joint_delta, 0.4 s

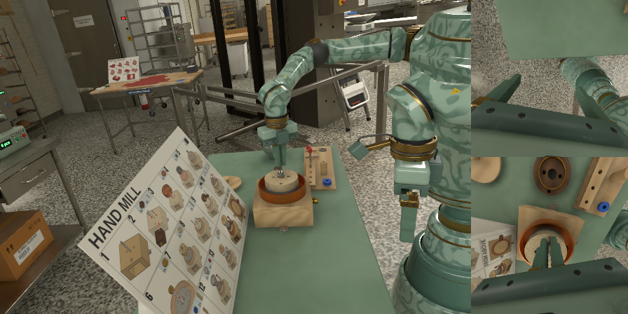R joints 98 18 -105 80 -112 91 -75, 522 -82 150, 0 0 -100, -95 -32 0, 7. L joints 116 79 -110 133 126 -106 64, 334 331 219, 0 0 -100, -39 -92 0, 108. Torso joints 378. Base. Camera 582 825 598, 8 -91 -41, -99 -2 -14

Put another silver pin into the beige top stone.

R489498497496496490504493 B500500500
